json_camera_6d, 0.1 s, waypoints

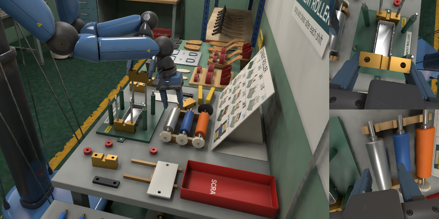R 34 -19 1012, 17 86 49, 96 -3 -29, 49. L -101 -141 1068, -17 98 -6, -97 -16 19, 80. Base. Camera 1467, 3 -84 -54
{"right": {"position": [0.034, -0.019, 1.012], "rotation": [0.238, -0.517, 0.822, 0.956, -0.027, -0.293], "gripper": 0.049}, "left": {"position": [-0.101, -0.141, 1.068], "rotation": [-0.176, -0.093, -0.980, -0.969, -0.156, 0.189], "gripper": 0.080}, "base": [0.000, 0.000, 0.000]}

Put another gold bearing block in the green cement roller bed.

{"right": {"position": [0.033, -0.021, 1.012], "rotation": [0.242, -0.525, 0.816, 0.956, -0.017, -0.294], "gripper": 0.049}, "left": {"position": [-0.102, -0.116, 1.084], "rotation": [-0.184, -0.102, -0.978, -0.970, -0.142, 0.198], "gripper": 0.066}, "base": [0.000, 0.000, 0.000]}
